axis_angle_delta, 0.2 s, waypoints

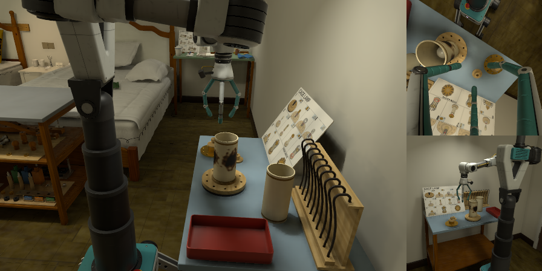R 396 169 215, 1 1 -100, 4 100 1, 73, tips 0 -43 196, 37 21 196, -37 22 196. Base. Camera 338 -847 601, 0 91 -42, 100 2 2

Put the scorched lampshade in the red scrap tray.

position: 0.9 -5.8 3.2; rotation: -0.81 0.58 0.03 0.5; gripper: 8.1; thumb: 0.0 -0.3 0.4; index: 0.2 0.1 0.3; middle: -0.2 0.1 0.3
base: 0.0 0.0 0.0
